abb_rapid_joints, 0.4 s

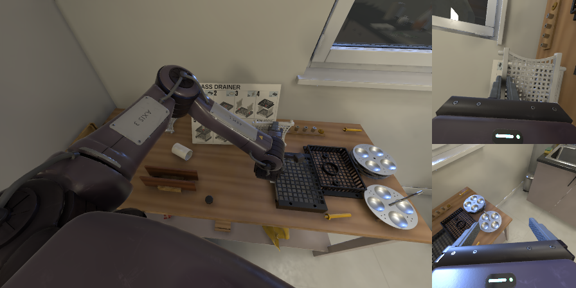R joints 67 123 -54 136 -56 -15 -47, 411 -499 357, 69 -34 -64, -43 -90 1, 110. L joints 91 10 -120 94 -51 -88 -94, 626 30 225, 99 11 -6, -5 -9 -100, 11. Torso joints 779. Base. Head 27 50. Camera 123 32 665, 57 29 -77, 45 -89 0
T_ROB_R: MoveAbsJ [67.3,122.8,-53.8,135.8,-56.4,-15.5,-47.0], vmax, fine, tool0;
T_ROB_R: g_MoveTo 110.0;
T_ROB_L: MoveAbsJ [91.3,10.4,-120.3,94.1,-51.5,-87.6,-93.7], vmax, fine, tool0;
T_ROB_L: g_MoveTo 10.8;
Set_torso [778.6];
Set_base [0.0,0.0,0.0];
Set_head [26.6,50.4];

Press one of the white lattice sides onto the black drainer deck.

T_ROB_R: MoveAbsJ [67.4,122.8,-53.8,135.9,-56.4,-15.4,-46.9], vmax, fine, tool0;
T_ROB_L: MoveAbsJ [88.8,-6.7,-122.7,73.9,-49.2,-82.8,-97.9], vmax, fine, tool0;
T_ROB_L: g_MoveTo 0.3;
Set_base [0.0,-0.1,0.0];
